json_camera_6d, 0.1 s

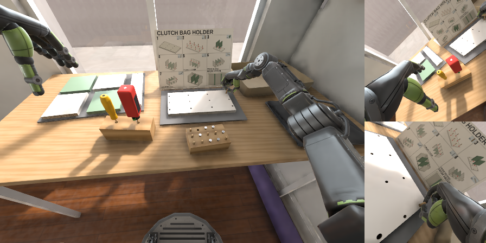R 241 -164 720, -5 63 77, -58 -65 50, 0, tips 20 37 106, 21 54 108, 6 45 62, -10 43 56, -22 42 51. L -279 -105 300, 0 68 73, 0 73 -68, 96, tips 15 12 123, 21 -106 124, 4 -106 125, -13 -107 122, -28 -104 102. Base. Head 0 47. Camera 455, 0 -68 -73
{"right": {"position": [0.241, -0.164, 0.720], "rotation": [-0.815, 0.425, -0.394, -0.577, -0.649, 0.496], "gripper": 0.000, "thumb": [0.020, 0.037, 0.106], "index": [0.021, 0.054, 0.108], "middle": [0.006, 0.045, 0.062], "ring": [-0.010, 0.043, 0.056], "little": [-0.022, 0.042, 0.051]}, "left": {"position": [-0.279, -0.105, 0.300], "rotation": [1.000, 0.000, -0.002, -0.001, 0.734, -0.680], "gripper": 0.096, "thumb": [0.015, 0.012, 0.123], "index": [0.021, -0.106, 0.124], "middle": [0.004, -0.106, 0.125], "ring": [-0.013, -0.107, 0.122], "little": [-0.028, -0.104, 0.102]}, "base": [0.000, 0.000, 0.000], "head": [0.001, 0.823]}

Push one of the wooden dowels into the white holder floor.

{"right": {"position": [0.242, -0.163, 0.722], "rotation": [-0.816, 0.424, -0.394, -0.577, -0.648, 0.497], "gripper": 0.000, "thumb": [0.021, 0.045, 0.102], "index": [0.021, 0.047, 0.103], "middle": [0.006, 0.044, 0.063], "ring": [-0.011, 0.043, 0.056], "little": [-0.022, 0.042, 0.051]}, "left": {"position": [-0.279, -0.105, 0.300], "rotation": [1.000, 0.001, 0.000, -0.001, 0.734, -0.680], "gripper": 0.096, "thumb": [0.015, 0.012, 0.123], "index": [0.021, -0.106, 0.124], "middle": [0.004, -0.106, 0.125], "ring": [-0.013, -0.107, 0.122], "little": [-0.028, -0.104, 0.102]}, "base": [0.000, 0.000, 0.000], "head": [-0.001, 0.822]}
